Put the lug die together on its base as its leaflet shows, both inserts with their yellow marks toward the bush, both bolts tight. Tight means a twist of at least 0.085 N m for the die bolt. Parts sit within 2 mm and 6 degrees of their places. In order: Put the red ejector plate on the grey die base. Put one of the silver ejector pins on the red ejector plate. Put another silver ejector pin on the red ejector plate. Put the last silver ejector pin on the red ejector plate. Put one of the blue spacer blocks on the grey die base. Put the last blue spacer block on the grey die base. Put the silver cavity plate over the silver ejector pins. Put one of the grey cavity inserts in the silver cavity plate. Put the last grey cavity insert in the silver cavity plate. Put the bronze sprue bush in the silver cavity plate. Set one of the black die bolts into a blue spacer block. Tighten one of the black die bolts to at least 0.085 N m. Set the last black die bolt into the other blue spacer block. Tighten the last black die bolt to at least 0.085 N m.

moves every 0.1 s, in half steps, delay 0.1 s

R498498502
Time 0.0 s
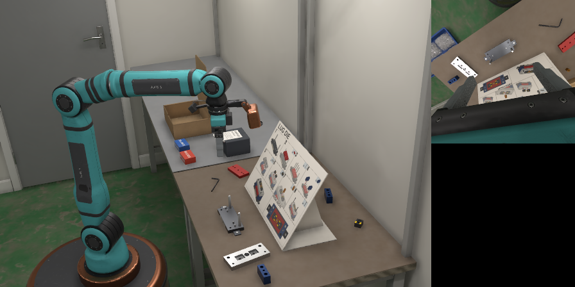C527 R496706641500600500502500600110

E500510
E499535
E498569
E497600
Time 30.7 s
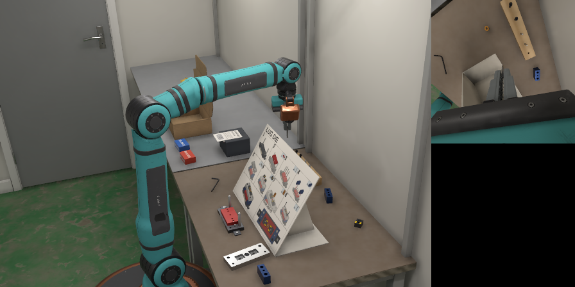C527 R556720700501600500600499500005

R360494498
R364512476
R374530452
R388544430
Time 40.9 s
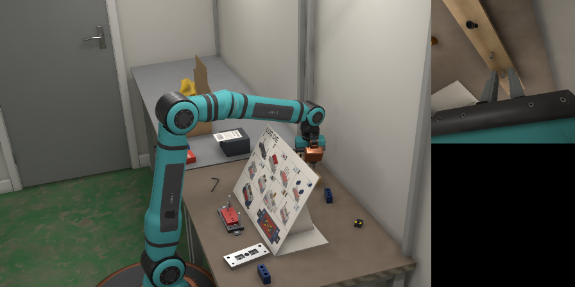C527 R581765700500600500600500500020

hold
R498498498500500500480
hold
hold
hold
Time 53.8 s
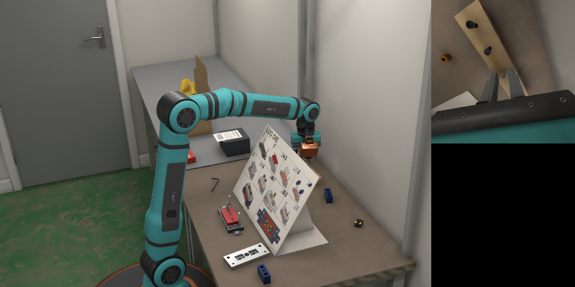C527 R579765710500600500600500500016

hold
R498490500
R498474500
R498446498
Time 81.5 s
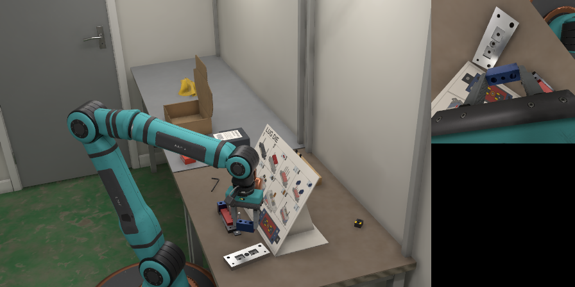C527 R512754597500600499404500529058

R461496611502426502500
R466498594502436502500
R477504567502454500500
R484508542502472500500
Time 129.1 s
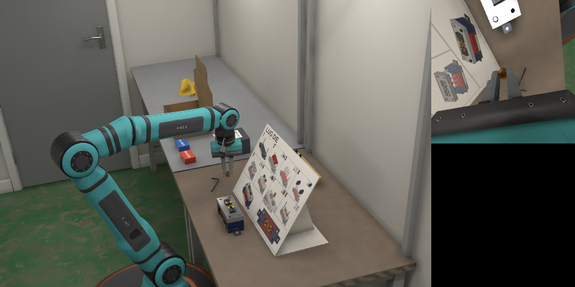C527 R500750670500600501401500490015

R496514372498484500500
R503516379498486500500
R506520387496486499500
R508520402496488499500
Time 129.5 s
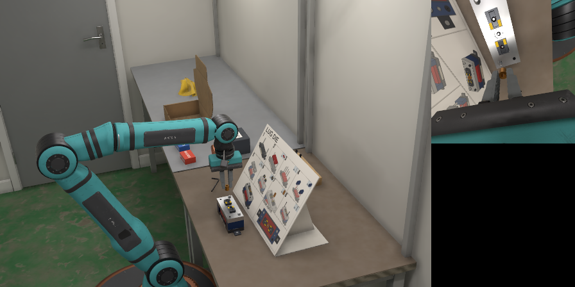C527 R499751652500600502402500482015

R508520428496490499500
R504520456
R504514478
hold
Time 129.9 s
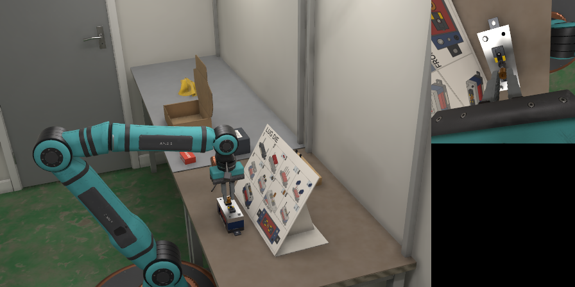C527 R500755636500600501403500475015

hold
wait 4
R502500501
hold
hold
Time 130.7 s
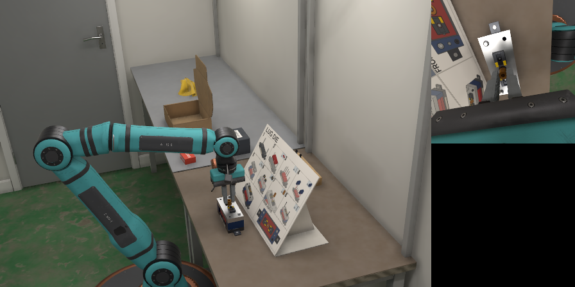C527 R500756635500600500403500474015

hold
hold
R499500502502500494500
R498504501504500485500
R498506501507500475500
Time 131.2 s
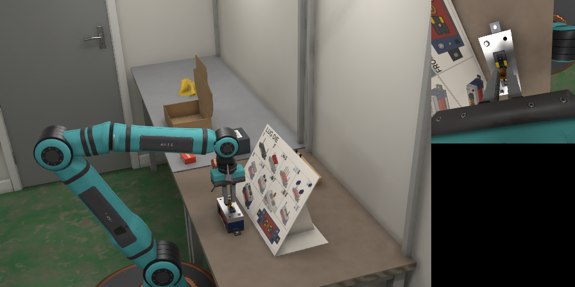C527 R500757635500600500403500474015

R496508499508500471500
R498508499507500473500
R498508499505500481500
R498508499503500488500
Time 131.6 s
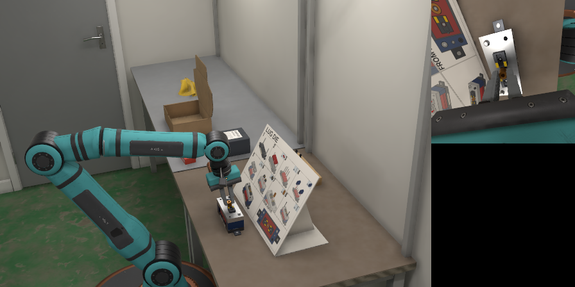C527 R500758635515599504404515475015

R496506499
R498506499499500504500
R500506500496500515500
R502506501494500523500
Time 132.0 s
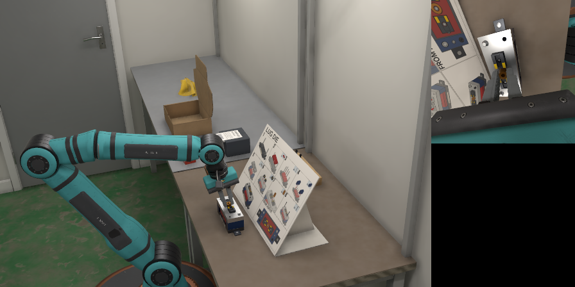C527 R500759635519598505405520475015

R502506501493500525500
R502506501494500521500
R502506501495500519500
R502506501496500515500
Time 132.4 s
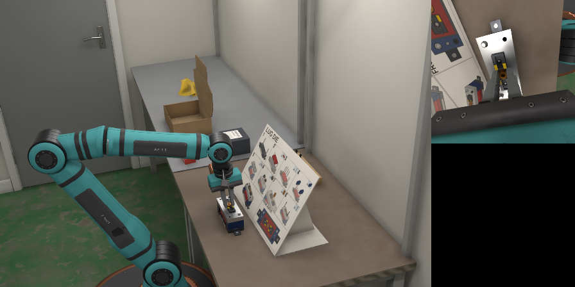C527 R500760635507600502404507474015

hold
hold
hold
hold
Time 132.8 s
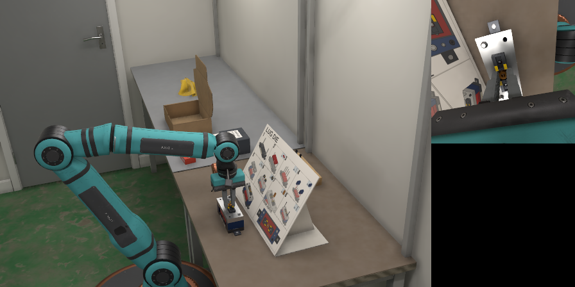C527 R500761635500600500403500474015

R500500500500500500510
hold
hold
hold
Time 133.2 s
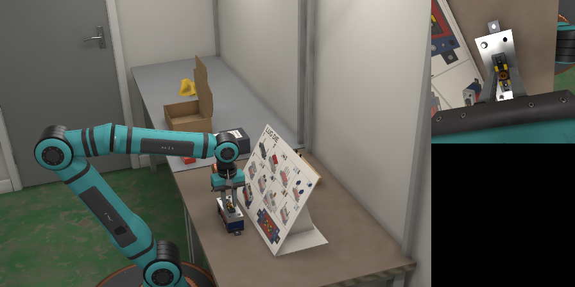C527 R500761635500600500403500474025

R500492500
R500480500
R501466511
R503460526
R509452552
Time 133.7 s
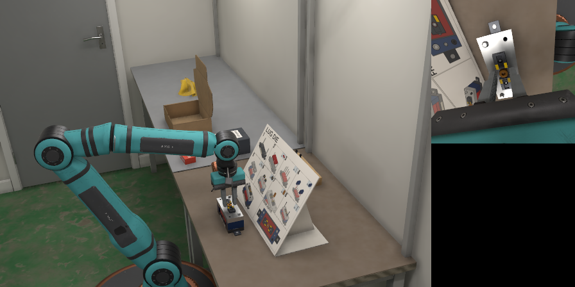C527 R500759635500600500403500475025

R514442578
R519432600
R522428613
R524428618
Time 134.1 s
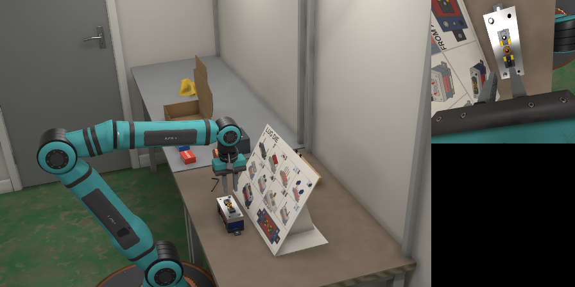C527 R502750646500600499403500474025

R526428621
R529430624
R531434624
R537440626
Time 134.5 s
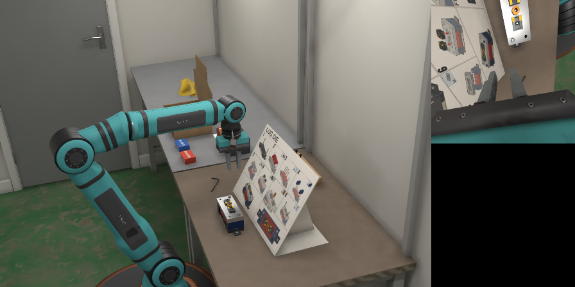C527 R506739663500600499403500475025

R545446626
R556456625
R569468622
R582484613
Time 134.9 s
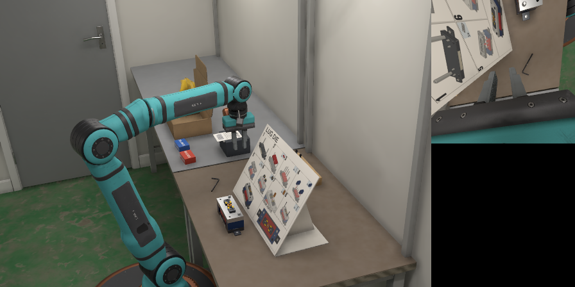C527 R513730684500600499403500474025

R595500602
R607516588
R614526576
R620536563
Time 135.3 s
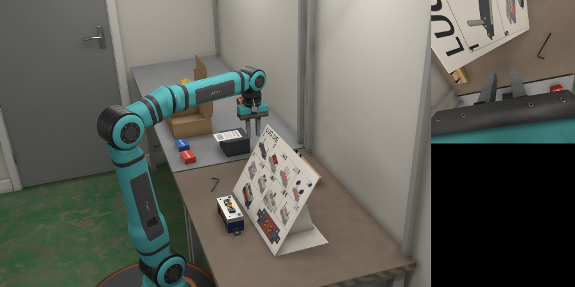C527 R529728704500600499403500474025

R620542555
R620550548
R621556543501498498500
R618564538
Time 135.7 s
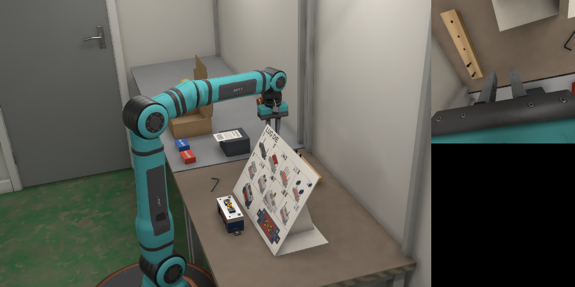C527 R547733713499600500403499474025

R613572535
R598578527
R578582519
R553570512
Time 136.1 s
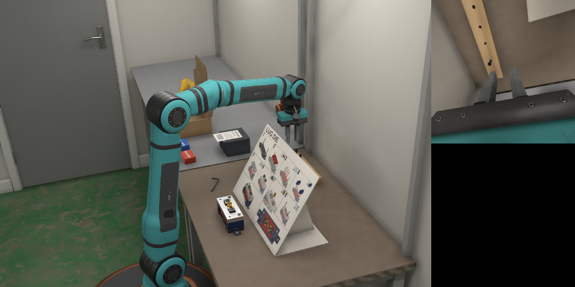C527 R567745720499600500404499474025

R528552506
R512528501
R502512499
hold
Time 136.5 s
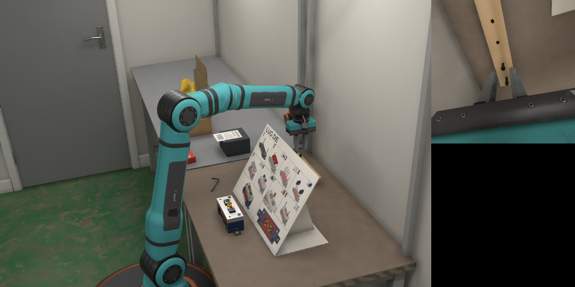C527 R575757722500600500404500474025

hold
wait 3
R497496497
hold
hold
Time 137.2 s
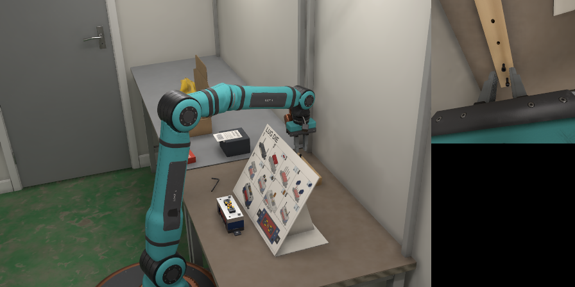C527 R576757722500600500404500474025

hold
R497508497
R497520497
R497528497
R498526499
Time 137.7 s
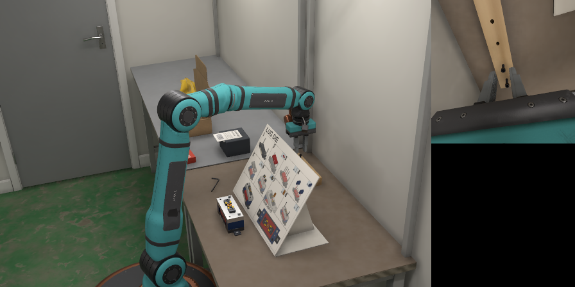C527 R575759722500600500404500474025

R498516499
hold
hold
R499498498
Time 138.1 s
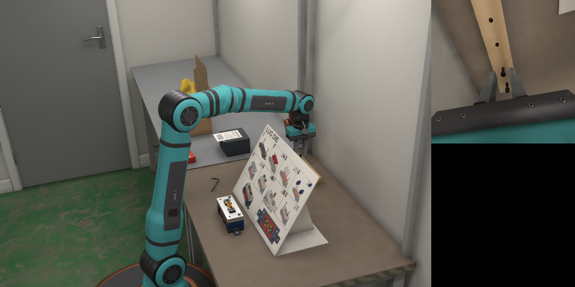C527 R575762722500600500404500474025

hold
hold
R499498498500500500475
hold
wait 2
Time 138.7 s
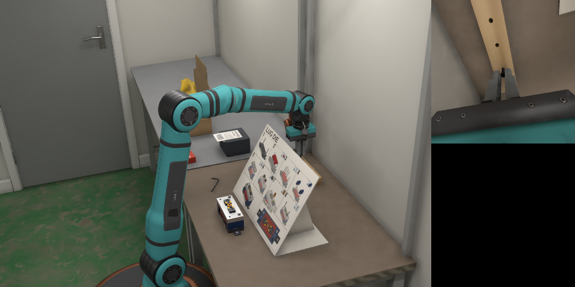C527 R575763722500600500404500474009

R498488499
R498470499
R496452499
R497442497
R485440494502498501500
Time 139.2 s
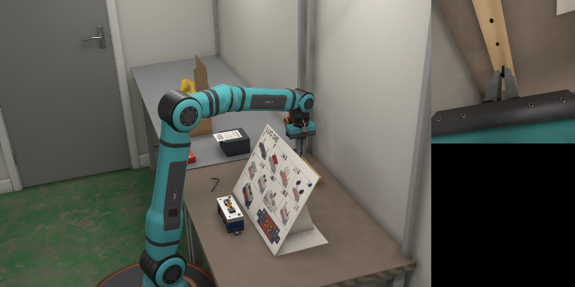C527 R575759722500600500404500474008

R465444490502494501500
R438440483500486500500
R412434474500476500500
R391430466500470500500
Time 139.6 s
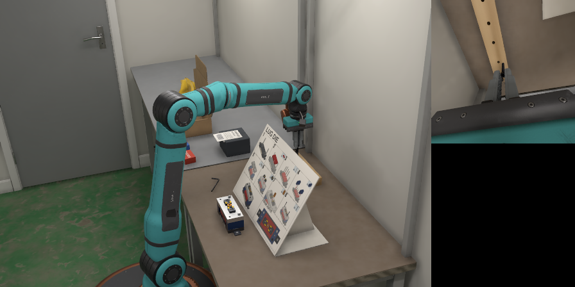C527 R572751721500600500404500472008

R381430460500466500500
R377434457500466500500
R375440451499466502500
R375446445499466502500
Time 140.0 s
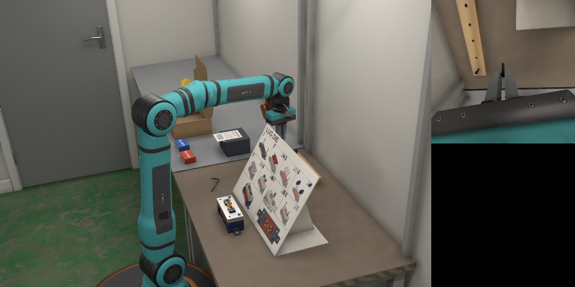C527 R552739715501600500411501454008

R374454437499466502500
R376466430499466502500
R376478422499464502500
R383490412500464500500
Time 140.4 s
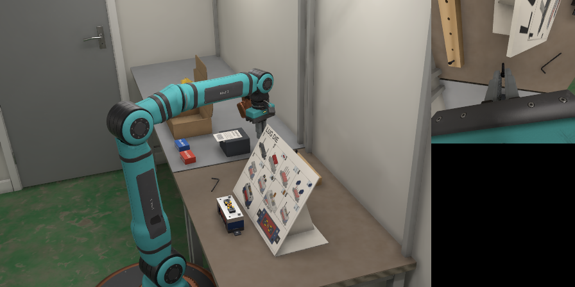C527 R532731706500600500422500437008

R389500405500466500500
R399510398500466500500
R407520390499466501500
R417526385498466501500
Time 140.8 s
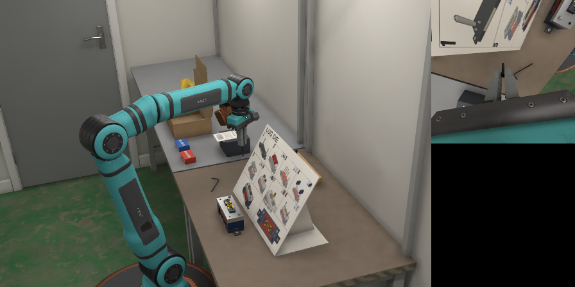C527 R513731691501600500437501423008

R424532379498466501500
R433536376498466501500
R440538375498466501500
R450538377498466501500
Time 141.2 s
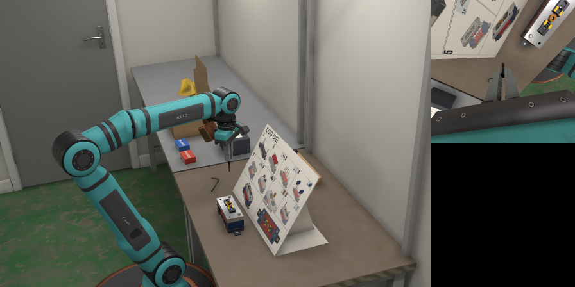C527 R501736671500600500454500411008

R459538387498470501500
R470534409498476501500
R481530439497484499500
R492520467
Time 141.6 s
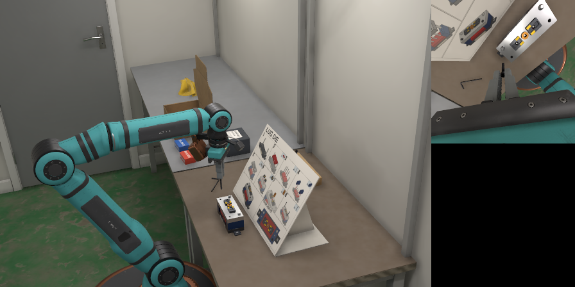C527 R493742652499600501470501405008

R498512486
hold
hold
hold
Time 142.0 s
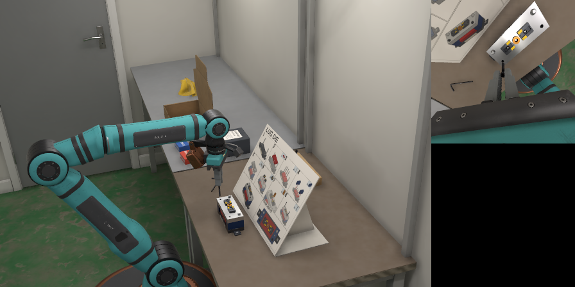C527 R492745648500600500474500404008

hold
hold
R501500502
R502500501
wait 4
R499502502
R499506502
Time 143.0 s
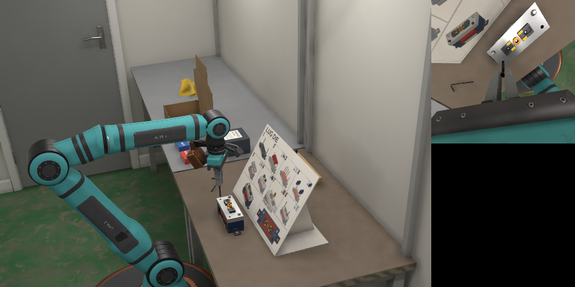C527 R492745648500600500474500404008

R499508502
R498510501
R500512500
R500514500
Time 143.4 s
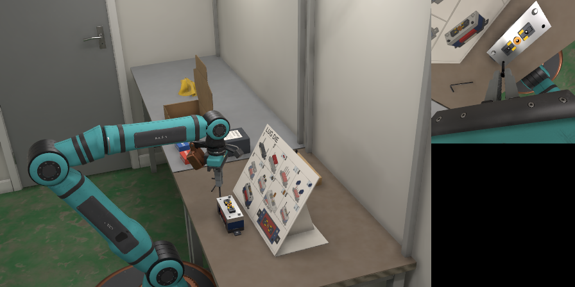C527 R492747648500600500474500404008

R500514500
R500514500
R500514500
R500514500
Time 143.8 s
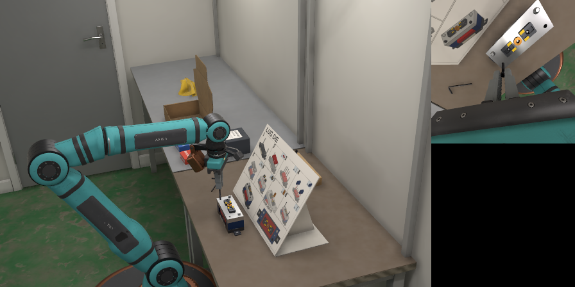C527 R492749648500600500474500404008

R499512502
R498512501
R500514500
R500514500
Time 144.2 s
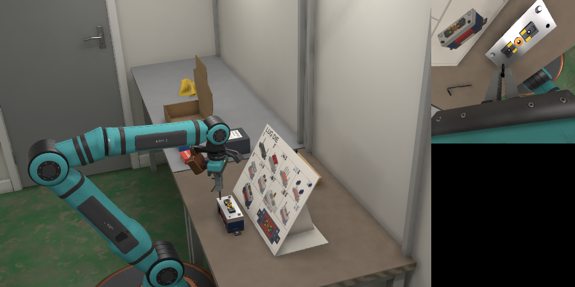C527 R492752648500600500474500404008

R501514502
R501512502
R500512500
R500512500
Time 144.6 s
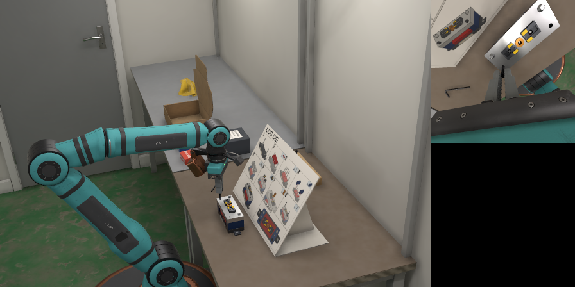C527 R492754648500600500474500404008

R500514500
R498514501
R498514501
R500514500
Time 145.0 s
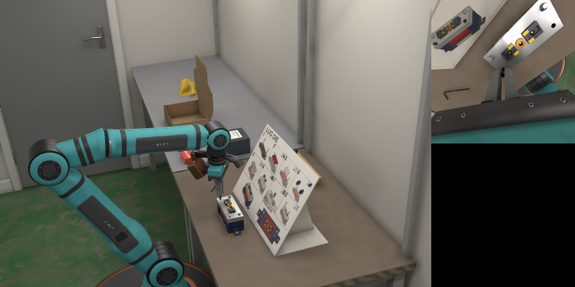C527 R492756648500600500474500404008

R500514500
R500512500
R500512500
R500512500
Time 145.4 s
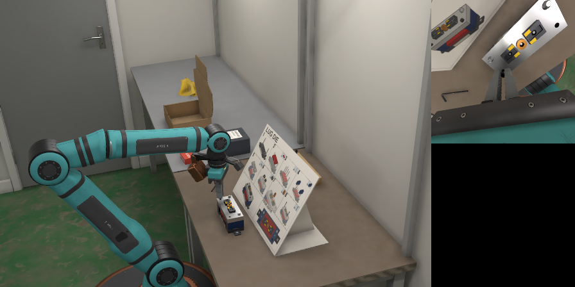C527 R492759648500600500474500404008

hold
hold
hold
R498500501500542500500
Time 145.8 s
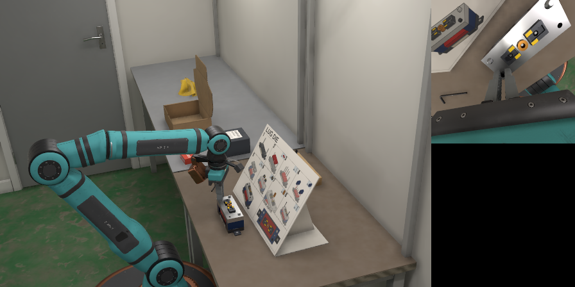C527 R492761648500600500474500404008

R498500501500586500500
R498500501500620500500
R498500501501632502500
R498500501501636502500
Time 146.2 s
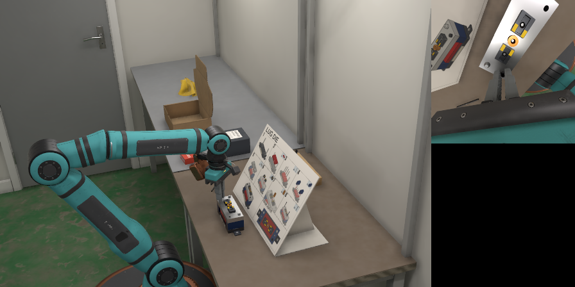C527 R492761648500600500440500420008

R499500501500636500500
R499500502500636500500
R499500502500634500500
R500500502500634500500
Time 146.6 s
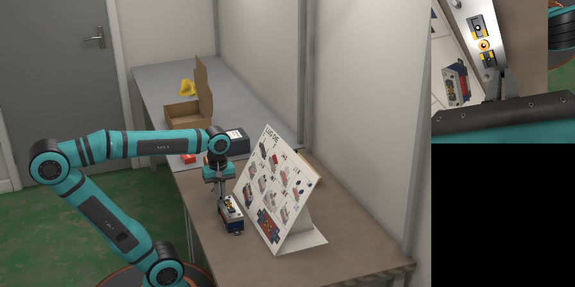C527 R492761648500600500401500485008

R500500502500634500500
R500500502500636500500
R501500502499636498500
R498500501499636498500
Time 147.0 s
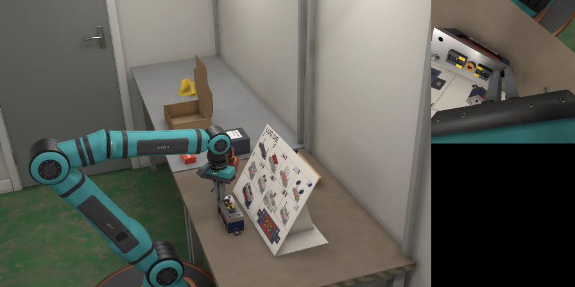C527 R492761648499600500419500559008

R499500501501636499500
R499500502501636498500
R500500500500636500500
R500500500500634500500
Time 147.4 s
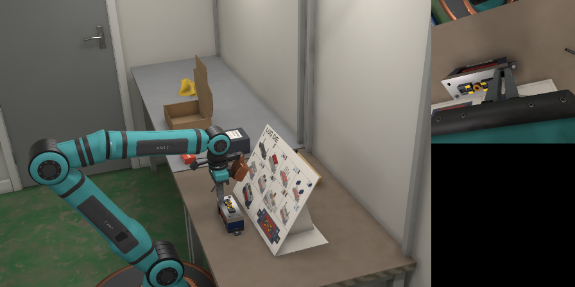C527 R492761648500600500485500599008

R500500500500634500500
R500500500498636500500
R500500500498636501500
R500500500500636500500
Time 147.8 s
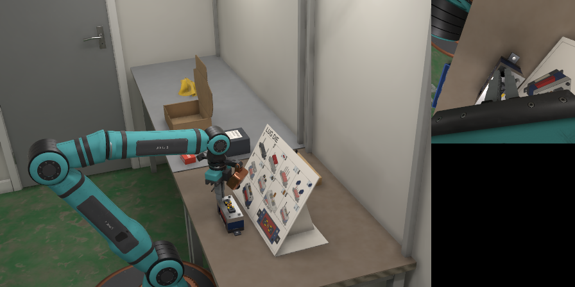C527 R492761648500600500558500581008

R500500500500634500500
R500498500500636500500
R500498500499636502500
R500498500500636502500
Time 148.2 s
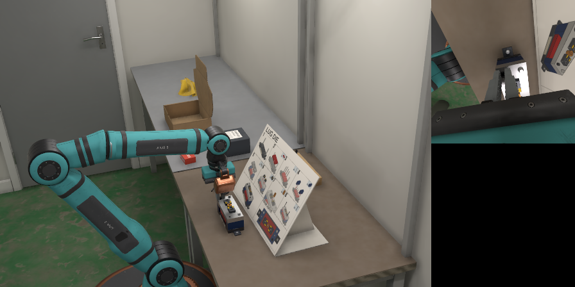C527 R492761648501600500599499516008

R500498500500634500500
R498498500500634500500
R498498501500628500500
R498498501500592500500
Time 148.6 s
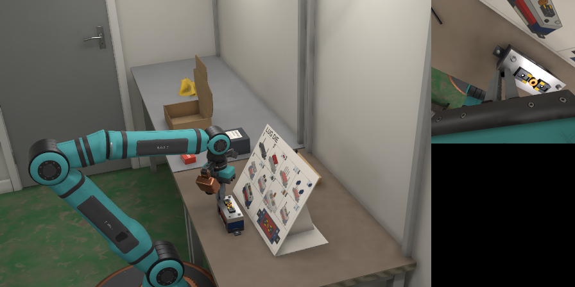C527 R492761648500600500582500442008

R499498501500552500500
hold
hold
hold
